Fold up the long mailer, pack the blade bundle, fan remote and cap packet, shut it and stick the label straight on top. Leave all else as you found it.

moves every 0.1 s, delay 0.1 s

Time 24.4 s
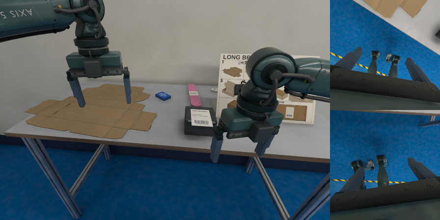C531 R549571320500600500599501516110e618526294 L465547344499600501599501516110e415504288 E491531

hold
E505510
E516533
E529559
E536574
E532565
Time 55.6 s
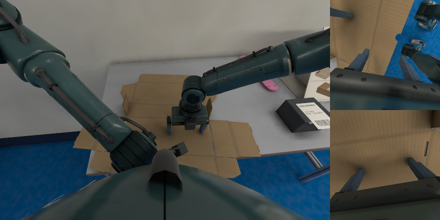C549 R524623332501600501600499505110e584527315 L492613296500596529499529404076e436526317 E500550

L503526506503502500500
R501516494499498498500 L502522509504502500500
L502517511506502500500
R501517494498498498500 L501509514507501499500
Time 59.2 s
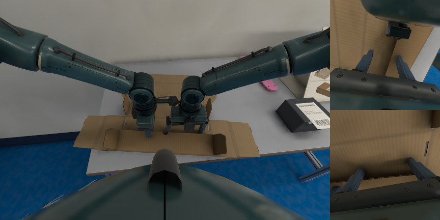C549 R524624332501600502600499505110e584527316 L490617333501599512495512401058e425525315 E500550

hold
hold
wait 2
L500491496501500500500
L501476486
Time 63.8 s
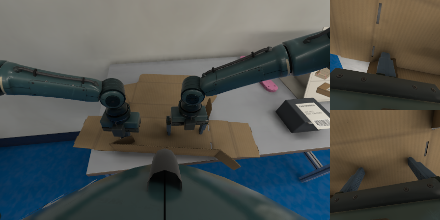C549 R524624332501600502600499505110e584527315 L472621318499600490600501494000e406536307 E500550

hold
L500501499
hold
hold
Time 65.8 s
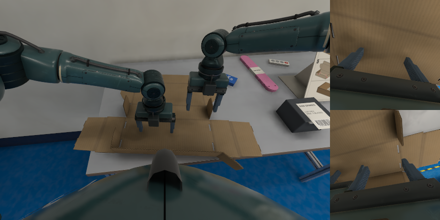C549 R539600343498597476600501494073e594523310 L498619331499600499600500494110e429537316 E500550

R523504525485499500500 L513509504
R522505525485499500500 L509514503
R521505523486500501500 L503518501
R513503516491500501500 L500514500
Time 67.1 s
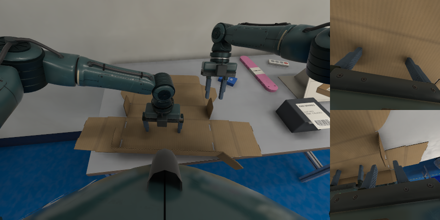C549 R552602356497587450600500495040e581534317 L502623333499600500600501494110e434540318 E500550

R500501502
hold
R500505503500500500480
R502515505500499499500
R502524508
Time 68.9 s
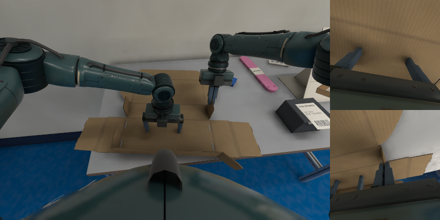C549 R552611356499595469600500496003e591531313 L502623333499600500600501494110e434541318 E500550

R502495486522500498500
R502496485522500499500e529476479
R502497484522501499500e528485479
R502499483522501499500e525494481
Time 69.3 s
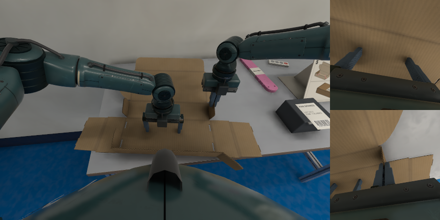C549 R551607352500600503600500497003e604521305 L502623333499600500600501494110e434540318 E500550

R502501484521500499500e523500483
R501503484521500499500e521507485
R501504483521501499500e518515488
R501506483521501499500
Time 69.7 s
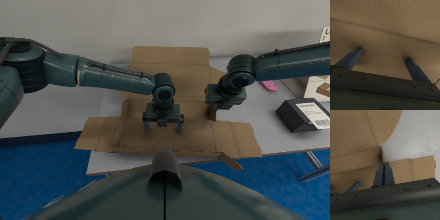C549 R551607346502593537600500496003e613523298 L503623333499600500600501493110e434540318 E500550

R502508484520500499500
R501510484520500499500e509531495
R501511485520501500500e507536496 Le498508499
R501511487516501500500
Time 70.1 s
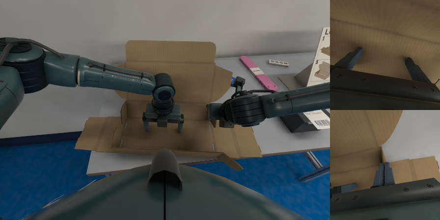C549 R551607341503575567600499497002e616535296 L503623333499600500600501493110e434541318 E500550

R501509492507501500500
hold
hold
L499490499500499499460e496489500
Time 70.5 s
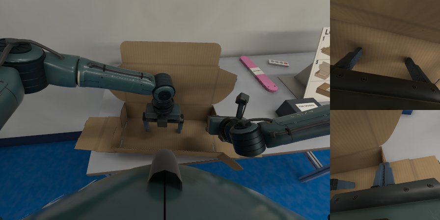C549 R551609338503565576600499497002e616539297 L503623333499600500600501493110e434541318 E500550

L496467496500499499460
L485451496500499499460
L470452495500499499460
L458463496500499500460
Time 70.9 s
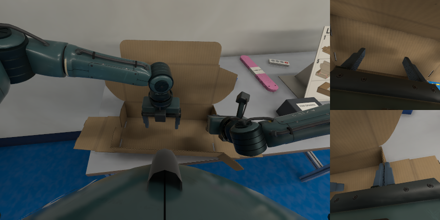C549 R551608338503565576600499497002e616538296 L498609331500600500600500495086e425530315 E500550

L450472496499500500460e453481480
L445481498499500500460
L442487499500500500460
L441493500500500501460
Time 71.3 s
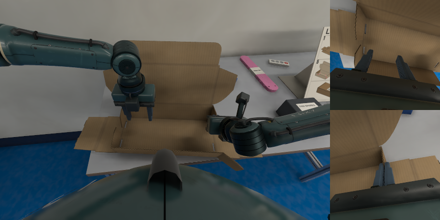C549 R551608338503565576600499497002e616539296 L477598330501600500600499495050e404525305 E500550

L441496502500500501460
L441500503499500501463e460502464
L441502503e466502464
L441503503500500500500e469503462
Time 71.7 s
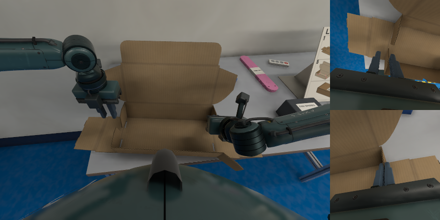C549 R551608338503565576600499497002e616539296 L453597331500600500600500495014e388526290 E500550

L442506503
L443513503
L448522503
L461535502
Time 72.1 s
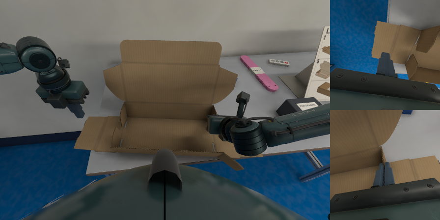C549 R551608338503565576600499497002e616538296 L429600332501600500600499495000e378530276 E500550

L475543501
L488532501
hold
hold
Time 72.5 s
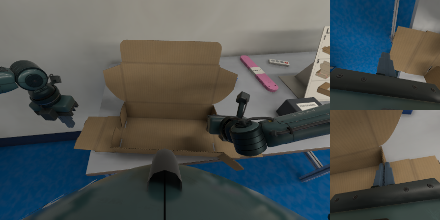C549 R551608338503565576600499497002e616538296 L419613332501600499600499495000e377534274 E500550

hold
L500500500
L500503500
L500516501e503501506
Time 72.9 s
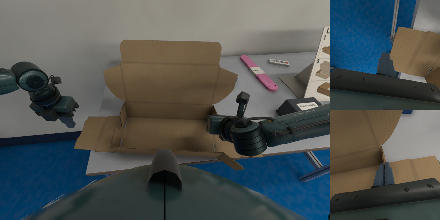C549 R551608338503565576600499497002e616538296 L419614332500600500600500495000e377534274 E500550

L501529501500499501500
L501530501
L501523500
L504511500
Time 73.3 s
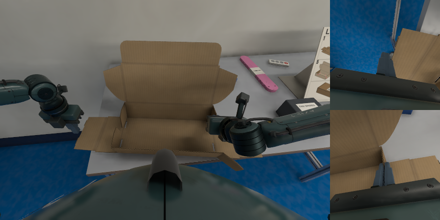C549 R551608338503565576600499497002e616539296 L420625332500600500600500496000e379537278 E500550

L508504500
L510500500
L510499500
L507495500
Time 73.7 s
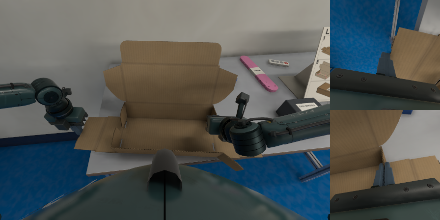C549 R551608338504565576600499496002e616539296 L422626332499600500600501496000e380537280 E500550

L506490501
L507479501
L511469500
L518466500
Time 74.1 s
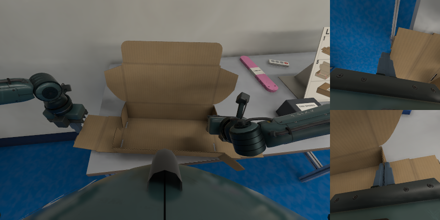C549 R551608338504565576600499495002e616539296 L424618332499600500600501496000e379535279 E500550

L523469500500500498540e502488503
L522478500500501491540e500492499
R500507497498499501500 L517485500500500484540
R500508495502500501500e502512497 L512489500499500481540
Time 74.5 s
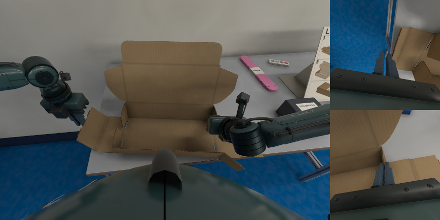C549 R551609338504565576600499496002e616539296 L432608332510600500599490495017e378533277 E500550

R500510492506501501500e502525495 L511491501499500482540
R500511492509500501500e501527495 L514492501499500482540
R500511492509500501500e500525495 L517494500500500481540
R500511493508500501500e499526493 L520496500500500481500
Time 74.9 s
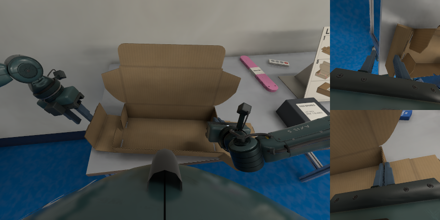C549 R551610335504552585600499496002e616549295 L437605332535593498593465495053e376534272 E500550

R500511494507500501500 L523499500499500481500
R500510496503500501500 L524501500499499484500
L524504500500499489500
L526505500500500493500
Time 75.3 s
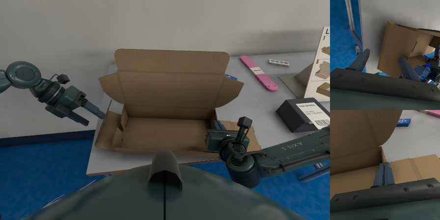C549 R551611334505543590600499495002e615555294 L447605331555583498583445496074e376537272 E500550

L527504499
L525502499500500498500
L522500500500500500481
L518498500
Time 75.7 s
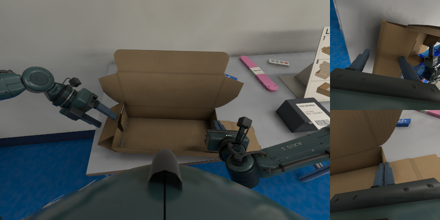C549 R551611334505543590600499495002e615555294 L457605331558581498581442496071e378538277 E500550

L515498500500500502483e506493512
L514499500500500502500e507495511
L515499500500500503500e507496512
L515500500500500507500
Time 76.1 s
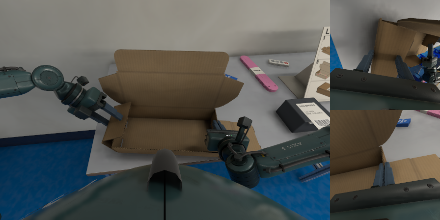C549 R551611334505543590600499495002e615555294 L463604330556583498583444496055e380537281 E500550

L513502500500500512500
L511505500500500516500
L507508500500500519500
L504511500500500520500
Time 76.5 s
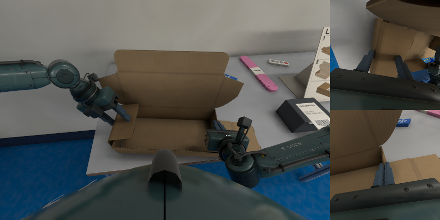C549 R551611334505543590600499495002e615555294 L467605330538593499593462496055e387532290 E500550

L501514500500500520500
L499517500500500519500e527489525
L497519500500500518500
L496523500499500518500
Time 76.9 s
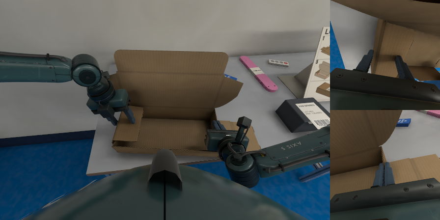C549 R551611334505543590600499495002e615555294 L469606331516599501599484495055e396526300 E500550

R500507499497500501500 L495528500500500518467
L491534501507499514500
R500502503499500500500 L500502503499500500500
L500502503495500498505
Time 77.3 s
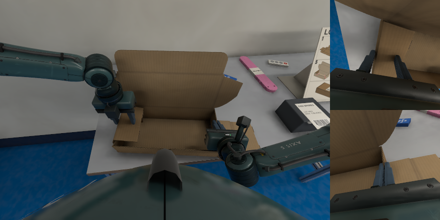C549 R551611335505543590600499495002e615555295 L469605331508600504600492495046e399524302 E500550

hold
hold
hold
hold
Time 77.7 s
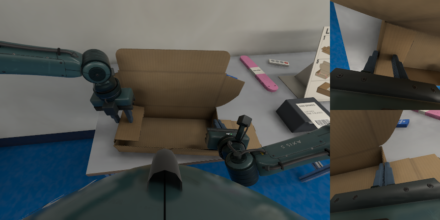C549 R552611335507543590600498494002e615555294 L469604331508600502600492495041e399524302 E500550

hold
hold
hold
hold
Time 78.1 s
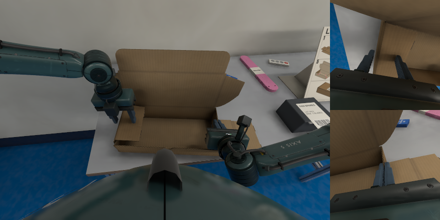C549 R552611335506543590600498494002e615555294 L470605331508600502600492495053e400524302 E500550

hold
hold
hold
L499504500499500496511
L499504499498500491500
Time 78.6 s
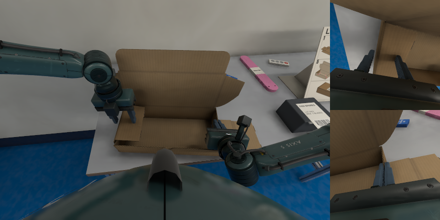C549 R552611335507543590600498494002e615555294 L470605331508600502600492495053e399525301 E500550

L498505499498500489500
L498502500499500489500
L500500500499500487500
L502499500499500485500
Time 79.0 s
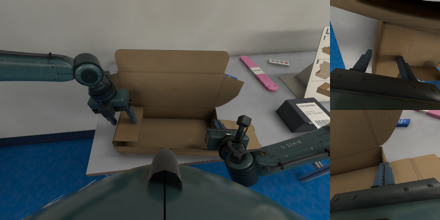C549 R551611335506543590600498494002e615554294 L469606330523597499597477495064e392529296 E500550

L502499500499500485500
L502498501500500485500
L501498501500499485500
L500497501500499486500e488509485
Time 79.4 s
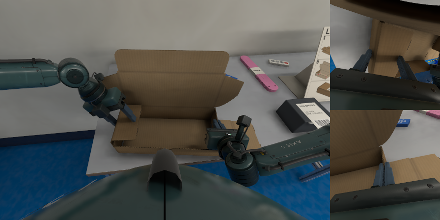C549 R551611335506543590600498494002e615554294 L470605330544590498590456495064e386535289 E500550

L499497501499500487500
L499497501500500487500
L499499500500500492500
L499500500500500497500
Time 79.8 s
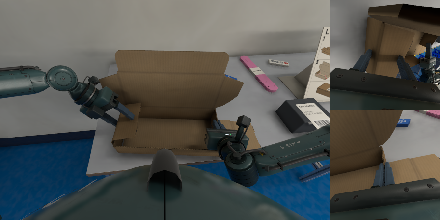C549 R551611335506543590600498494002e615555294 L470605330560580498580440496064e382539284 E500550

L501500500
hold
L501501500500500501496
L503504498500500506500
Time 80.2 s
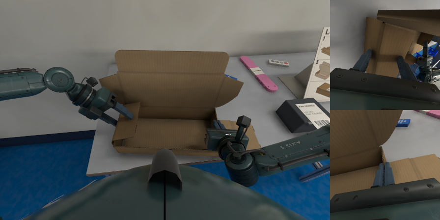C549 R551611335506543590600498494002e615555294 L470604330560580498580440496063e382539284 E500550

L505506497500500513494
L504507498500500516500
L503507499500500517500e517484521
L502508499500500517500
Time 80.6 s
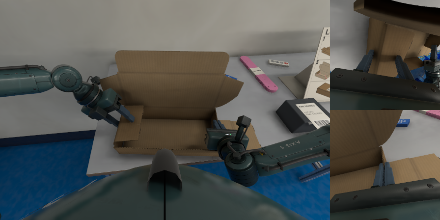C549 R551611335506544590600498494002e615555294 L471606330545589498589455496055e387534291 E500550

L502508500500500517500
L501508500501500515500
L501508500501500514500
L501510500500500514500
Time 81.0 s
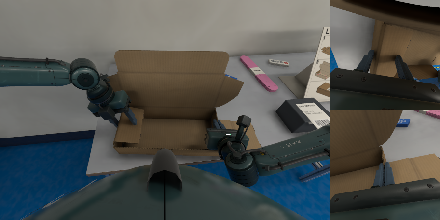C549 R551611335506543590600498494002e615555294 L471609330523597500597477496054e395529299 E500550

L501511500500500515500
L500512500500500514500
L499513500501500512467
L495514501508500507500e510497506
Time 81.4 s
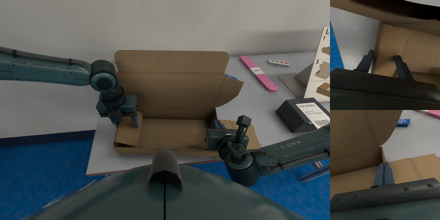C549 R551611335506543590600498494002e615555294 L471612330503600500600497496055e405527306 E500550

L491515503516500503500
L489516504521500500500
L489519505521500500500
L489522505520500501500
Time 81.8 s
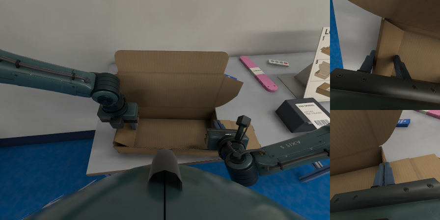C549 R551611335505543590600498495002e615555294 L469614331501597524600500496043e402527304 E500550

L490523506518500501490
L490522505510499501490e497521499
L488521504503498502490e497516499
L489521503499498503490e500512501
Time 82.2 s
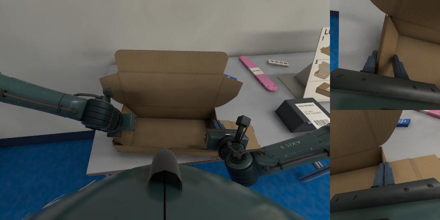C549 R551611335505543590600498495002e615555294 L468615333504589545600498495036e399531303 E500550

L488521503498499504490e500511501
L489522503497499504490e502511502
L489524503497498504490e505510504
L489526503497498503490
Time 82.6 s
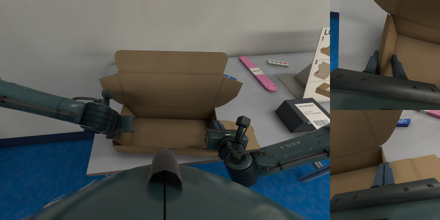C549 R551611335505543590600498495002e615555295 L467617333504589546600498494031e398533302 E500550

L490526502498498503490
L491526501498499503490
L491525500497499503490e502517501
L492525500497499503490e501520500
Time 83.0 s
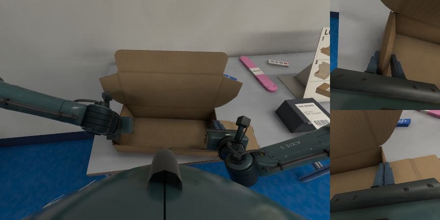C549 R551611335505543590600498495002e615555294 L466619333504589546600499495027e398535302 E500550

L492526500497499503490e500519500
L490528500497499504490e504517502
L490530500496498504490
L490531500496498504490
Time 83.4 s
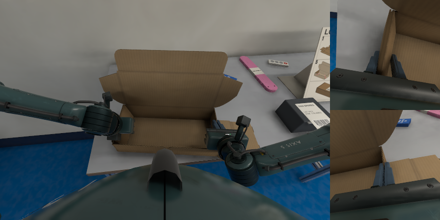C549 R551611335505543590600498496002e615555295 L467619334504588547600498495029e397537302 E500550

hold
R499502503499500500500 L499502502499500500500
hold
hold
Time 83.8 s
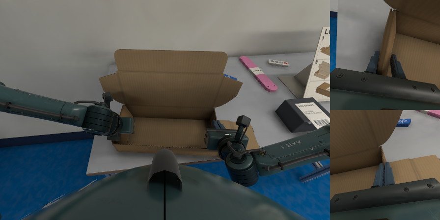C549 R551611335505543590600498496002e615554294 L467619333504589546600497496030e397537300 E500550

hold
hold
L501502501500500501511
L502502501500500501500
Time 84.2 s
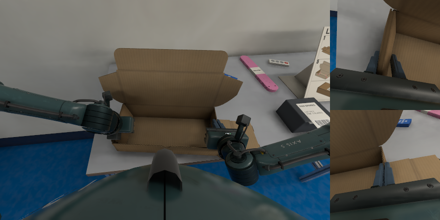C549 R551611335505544590600498496002e615554294 L467619333504589546600498495029e397537301 E500550

L502502502499501502500
L501503502
L500504502
L500507502
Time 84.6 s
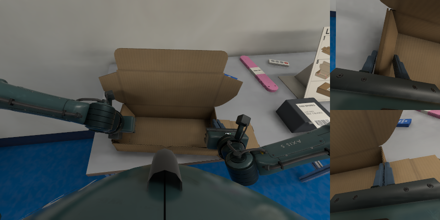C549 R551611335505544590600498496002e615554294 L468620334503590544600500494040e399537302 E500550

L499509502
L499512502
L498514502
L498515502500499500486e503507502
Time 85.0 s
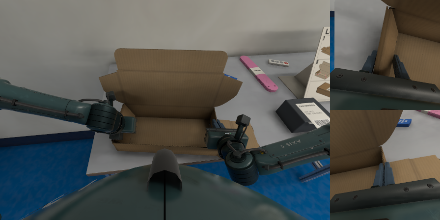C549 R551611335505544590600498496002e615554294 L468621334502590544600500494040e399538303 E500550

L497514502e501505501
L496513503
R500502500 L496512503
L496511503503501499490
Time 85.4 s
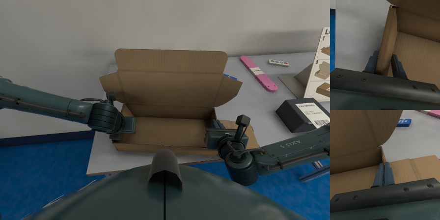C549 R551611335505543590600498496002e615555294 L467622334501591542600501496032e400537303 E500550

L495510503503501499490
L495508503503501499490
L495507503503501500490
L495505503503502500490
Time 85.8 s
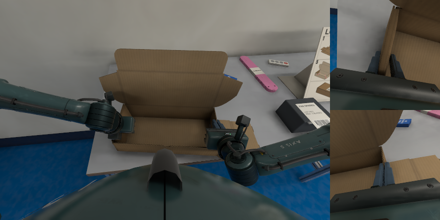C549 R551611335505543590600498496002e615554294 L466621334501591542600501496022e398537302 E500550

L495505503503502500490
L496505503503501500491
hold
L496505503
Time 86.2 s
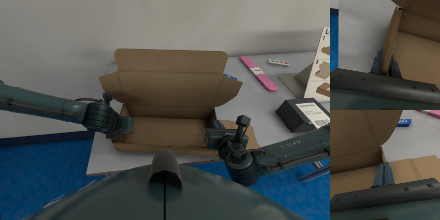C549 R551611335505543590600498496002e615554294 L465621333502591542600500495015e397537301 E500550

hold
L496505503503501501504
hold
hold
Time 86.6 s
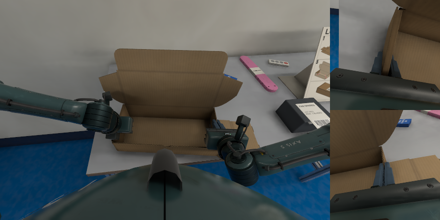C549 R551611335505543590600498496002e615554294 L465621333502591542600500495014e397537301 E500550

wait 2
L497504503503501500490
L497503503
L497501503
L497501503503500501496
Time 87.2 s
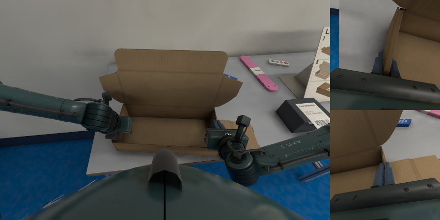C549 R551611335505543590600498496002e615554294 L464621333502591542600500495010e397537300 E500550

L498500503
L498501503
L498502503503500500497
L498504503
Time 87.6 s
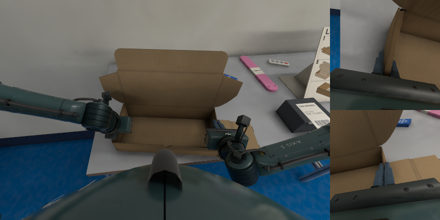C549 R551611335505544590600498496002e615554294 L464621334502591542600500495009e396537300 E500550

L498506503
L498508503503500500500
L498509503
L497511503
L497513503
L497514503
L497516503
